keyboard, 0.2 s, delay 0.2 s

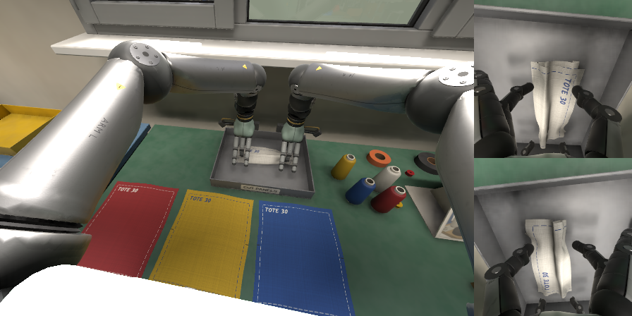R 200 514 489, 0 100 -1, -17 -1 -99, 63, tips 0 -41 145, 23 102 129, 0 39 146, -23 103 129. L 27 516 518, -1 100 0, 16 0 99, 63, tips 0 41 145, 23 -101 131, 0 -40 147, -23 -102 129. Base. Camera 1371, 0 75 66, 100 0 0

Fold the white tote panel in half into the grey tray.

R> d1 r1 w1 L> r1 w2
